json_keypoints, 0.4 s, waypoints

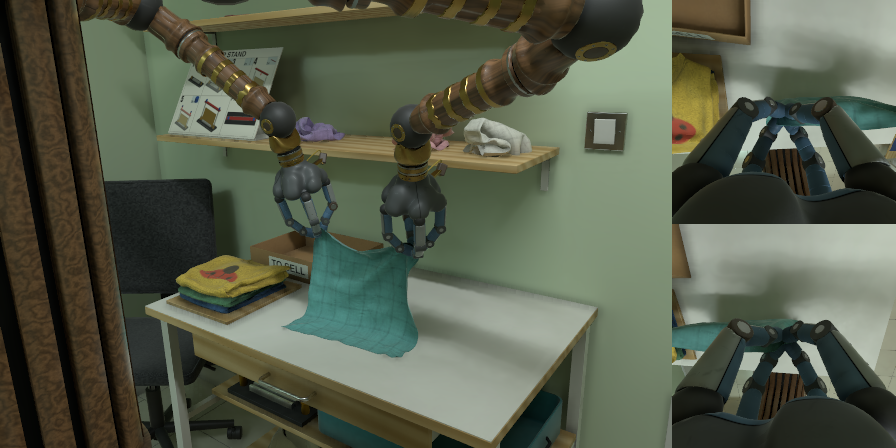R 655 -138 219, 25 13 -96, -71 -65 -28, 5, tips 0 -13 174, 10 -3 172, 1 11 173, -9 2 172. L 657 132 219, 25 -13 -96, 71 -65 27, 2, tips 0 11 176, 10 2 174, 1 -10 174, -10 -1 175. Base. Camera -357 -725 617, 76 59 -28, 61 -79 -4
{"right": {"points": [625.0, -154.1, 333.9, 664.1, -130.4, 222.3, 646.5, -146.5, 215.4], "thumb": [0.0, -13.1, 174.0], "index": [9.7, -3.1, 172.4], "middle": [0.8, 11.3, 172.6], "ring": [-9.4, 1.6, 172.3]}, "left": {"points": [627.0, 147.9, 333.6, 664.9, 125.5, 221.5, 649.6, 139.5, 215.6], "thumb": [0.0, 11.4, 175.8], "index": [10.3, 2.5, 174.5], "middle": [0.7, -9.7, 174.4], "ring": [-10.0, -1.2, 174.6]}, "base": [0.0, 0.0, 0.000]}

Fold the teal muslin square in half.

{"right": {"points": [645.4, -156.5, 296.0, 701.3, -133.1, 191.9, 688.4, -146.2, 184.0], "thumb": [0.0, -0.1, 165.3], "index": [-10.3, 0.1, 158.4], "middle": [-0.2, -9.0, 158.4], "ring": [10.4, -0.4, 158.4]}, "left": {"points": [647.5, 149.1, 296.8, 702.9, 125.1, 192.6, 690.0, 138.2, 184.7], "thumb": [0.0, -5.8, 163.7], "index": [-14.6, -0.3, 156.6], "middle": [0.1, 14.7, 156.8], "ring": [14.9, 0.2, 156.1]}}
